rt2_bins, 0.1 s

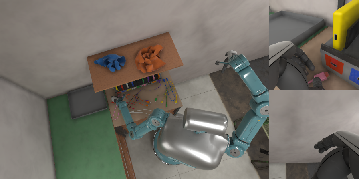R 472 -23 654, 0 0 -100, 100 0 0, 96, tips 15 -12 123, 21 106 124, 4 106 125. L 172 686 13, 50 4 -86, 20 -98 7, 9, tips 18 -30 106, 18 -65 108, 6 -43 74. Base. Camera -167 205 1653, 27 21 -94, 39 -92 -9

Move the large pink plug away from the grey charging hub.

0 128 128 128 128 128 128 0 128 128 128 128 128 128 128 128 128 130 128 125 128 128 128 230 128 128 128 128 128 128 128 128 128 128 128 128
